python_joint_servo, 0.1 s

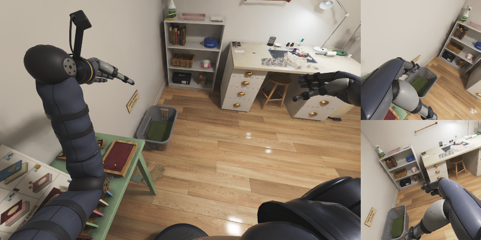R joints -14 42 74 134 72 -90 67, 350 -483 424, 69 47 -55, 59 -81 4, 96, tips 15 -12 123, 21 106 124, 4 106 125, -13 107 122, -28 104 102. L joints 48 -8 -12 111 7 -104 65, 594 29 423, 30 -69 -67, -90 -44 5, 96, tips 15 12 123, 21 -106 124, 4 -106 125, -13 -107 122, -28 -104 102. Torso joints 812. Base. Head -18 48. Camera 119 -25 673, 64 -21 -74, -31 -95 0
right.servo_j([-0.236, 0.737, 1.298, 2.335, 1.262, -1.573, 1.161])
right.gripper.move(0.096)
right.move_thumb(0.015, -0.012, 0.123)
right.move_index(0.021, 0.106, 0.124)
right.move_middle(0.004, 0.106, 0.125)
right.move_ring(-0.013, 0.107, 0.122)
right.move_little(-0.028, 0.104, 0.102)
left.servo_j([0.843, -0.145, -0.210, 1.940, 0.125, -1.815, 1.143])
left.gripper.move(0.096)
left.move_thumb(0.015, 0.012, 0.123)
left.move_index(0.021, -0.106, 0.124)
left.move_middle(0.004, -0.106, 0.125)
left.move_ring(-0.013, -0.107, 0.122)
left.move_little(-0.028, -0.104, 0.102)
torso.move(0.812)
base.move(0.000, 0.000, 0.000)
head.move(-0.317, 0.830)

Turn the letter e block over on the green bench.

right.servo_j([-0.236, 0.734, 1.309, 2.338, 1.270, -1.579, 1.159])
left.servo_j([0.843, -0.146, -0.211, 1.950, 0.126, -1.823, 1.143])
base.move(0.050, 0.000, 0.000)
